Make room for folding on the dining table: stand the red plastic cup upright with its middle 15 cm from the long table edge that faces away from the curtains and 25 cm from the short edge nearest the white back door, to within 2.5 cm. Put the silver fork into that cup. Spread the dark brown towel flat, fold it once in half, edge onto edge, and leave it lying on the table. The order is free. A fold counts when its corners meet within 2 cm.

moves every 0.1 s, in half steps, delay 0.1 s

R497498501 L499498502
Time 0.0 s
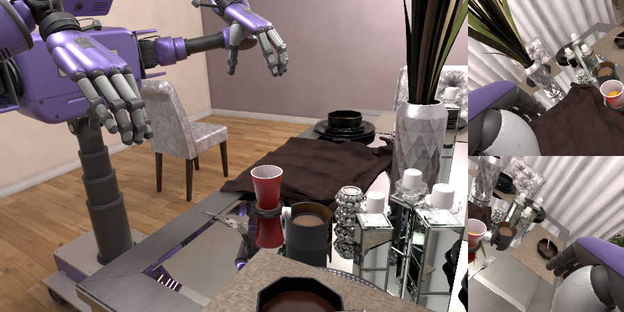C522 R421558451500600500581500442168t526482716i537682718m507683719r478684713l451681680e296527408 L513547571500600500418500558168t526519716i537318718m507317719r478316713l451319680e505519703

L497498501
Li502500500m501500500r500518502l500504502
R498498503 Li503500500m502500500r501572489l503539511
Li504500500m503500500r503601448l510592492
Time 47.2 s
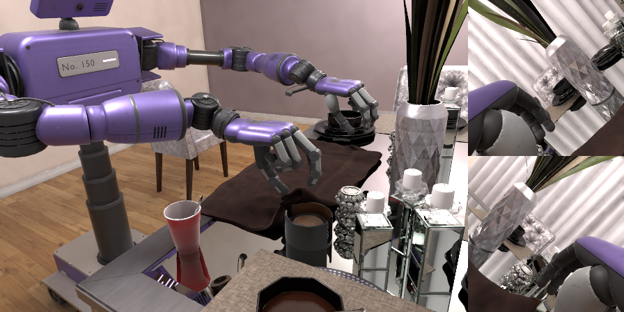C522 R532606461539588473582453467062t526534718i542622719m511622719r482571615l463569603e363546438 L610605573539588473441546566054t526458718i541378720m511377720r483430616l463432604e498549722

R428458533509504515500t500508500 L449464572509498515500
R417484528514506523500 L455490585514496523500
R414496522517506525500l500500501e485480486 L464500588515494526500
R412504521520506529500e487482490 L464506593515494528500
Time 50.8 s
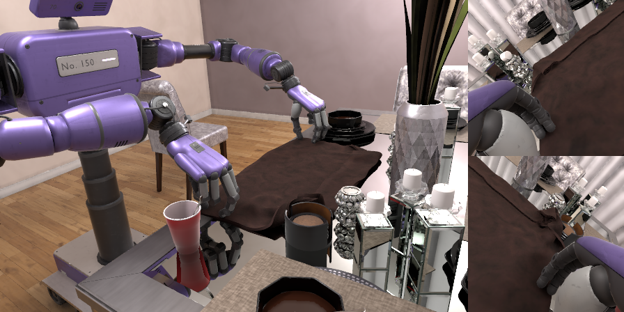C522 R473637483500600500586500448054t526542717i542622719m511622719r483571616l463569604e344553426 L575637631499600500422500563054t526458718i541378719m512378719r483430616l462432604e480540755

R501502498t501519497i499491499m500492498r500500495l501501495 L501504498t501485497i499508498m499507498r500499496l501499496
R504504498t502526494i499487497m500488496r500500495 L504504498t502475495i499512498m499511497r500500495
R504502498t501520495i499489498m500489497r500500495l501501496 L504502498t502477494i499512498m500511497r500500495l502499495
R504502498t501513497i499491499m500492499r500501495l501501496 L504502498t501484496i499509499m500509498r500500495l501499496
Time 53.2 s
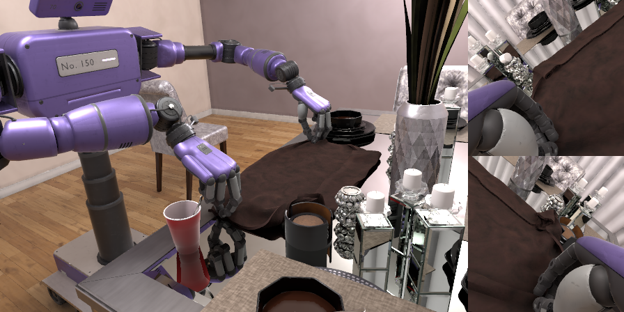C522 R478638479500600500586500448000t530572715i541597719m511595717r482575598l461573588e346553427 L580638627499600500422500563000t527428715i540404718m510402718r482425598l461426589e484542749

R497504501 L501506503
R506488494 L508490498
R517466487 L516468489t502480493
R525444483 L525446483m499510496
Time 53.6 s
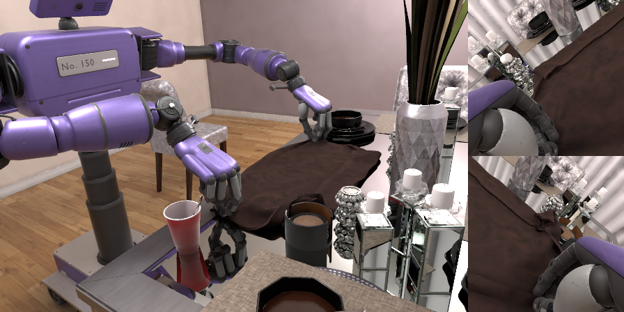C522 R480635478500600500586500448000t530572715i542597719m511595717r482575598l461573588e347552427 L582635626499600500422499563000t527427715i541406718m511404717r482425598l461426589e485542748

R527432479e524470510 L527432479
R527430479e524468510 L530428478
R529434480e523474512 L529434480i498509497m500511496
R524446484e521480511 L525446483t502481493
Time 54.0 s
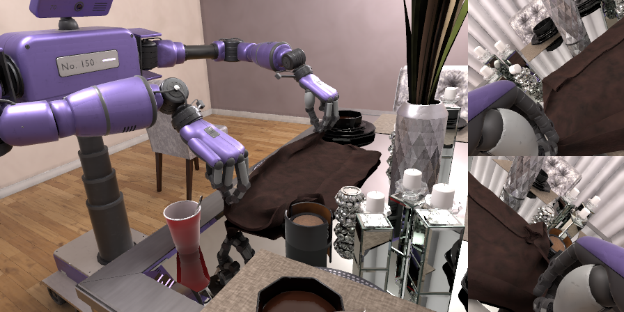C522 R487621473499600501586501448000t530572715i542597719m511595717r482575598l461573588e350544428 L589621621498600500422499563000t528426715i540409717m511403718r482425598l461426589e489540743

R519456488 L517458487
R506476494 L508476495
Li498507498m499512495
R497500501 L497498501
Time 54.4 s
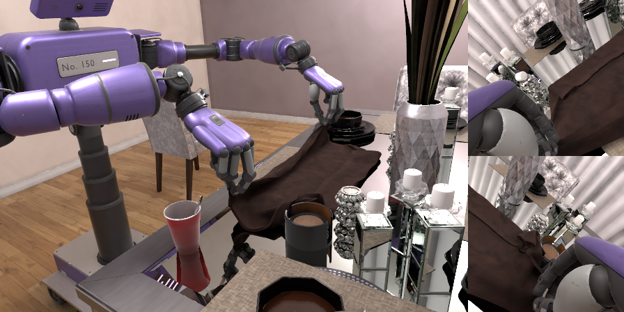C522 R489615471499600500586501448000t530572715i542597719m511595717r482575598l461573588e351541429 L591615619499600500422499563000t528426715i541410717m511404718r482425598l461426589e491539740

Lt501480492
Lt501479492
hold
hold
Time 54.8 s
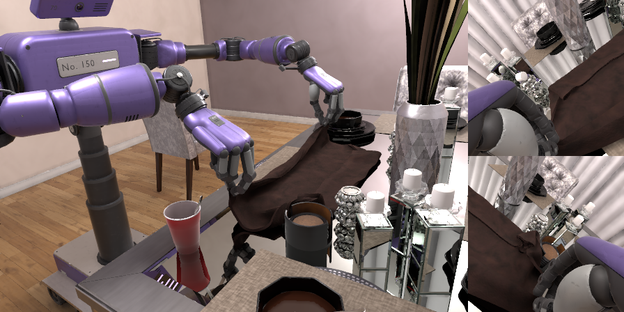C522 R490615471500600500586500448000t530572715i542597719m511595717r482575598l461573588e351541428 L591615619499600500422499563000t528426715i540410717m511404718r482425598l461426589e491539740

hold
hold
hold
hold
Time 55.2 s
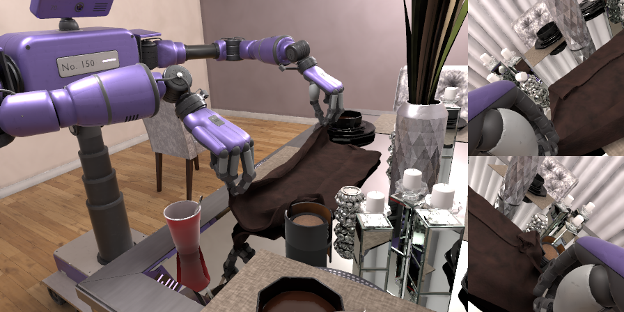C522 R490615471500600500586500448000t530572715i542597719m511595717r482575598l461573588e351541428 L591615619499600500422499563000t528426715i540410717m511404718r482425598l461426589e491539740

R499494502 L500494500
R504474498 L505474496499500497500
R510448492499500497500 L514448490e521488462
R517422487496500495500 L519422484498502496500
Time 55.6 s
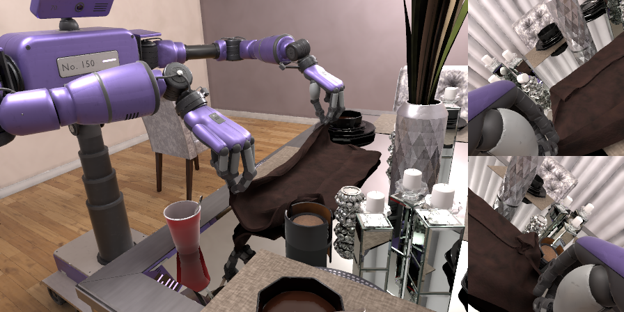C522 R491612471500600500586500448000t530572715i542597719m511595717r482575598l461573588e351540428 L593612618500600500422500563000t528426715i540410717m511404718r482425598l461426589e491539740

R521408485496500495500 L523406481496502495500
R521404485496500495500e524462515 L527404484497500493500
R518402486496500495500e519458514 L527402484497500493500
R514394490e518456516 L518396486
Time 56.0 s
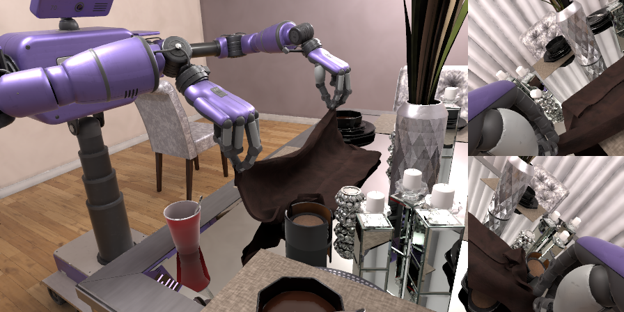C522 R496590467504600497585495448000t530572715i542597719m511595717r482575598l461573588e353529430 L599590614503600497423505564000t528426715i540410717m511404719r482425598l461426589e494533735

R509388494498500496500 L512388489499500494500
R500394500 L502392497
R497396505 L498396503501498498500
R490394508502502501500m499492497 L491394506502498501500
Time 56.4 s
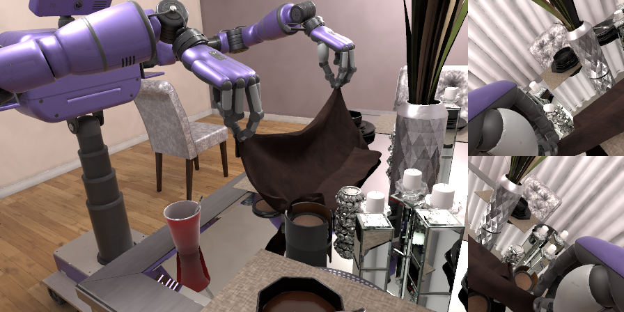C522 R498567466505600496585494448000t530572715i542597719m511595717r482575598l461573588e355518432 L601567612505600496423506563000t528426715i540410718m511404719r482425598l461426589e496526730

R483392513502500504500e517448522 L482392510502500504500
R476392516e512442522 L476392516e517460457
R471396520501500503500t499520493i497488496 L473398521505500503500e512454458
R465400526502500504500 L466400528505500503500e510458464
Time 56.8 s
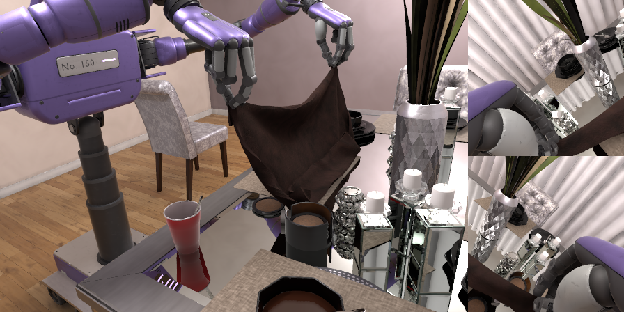C522 R494547468504600498585496448000t530572715i542597719m510594717r482575598l461573588e355508434 L598547615503600497423504563000t528426715i540410718m511404719r482425598l461426589e497520728

R454410533501500506500i497487495m500492496 L454406533504500505500
R445414543501500503500m500491496 L444414541
R431434551501500506500 L431434554
R426450555m499491496 L428448559502500504500
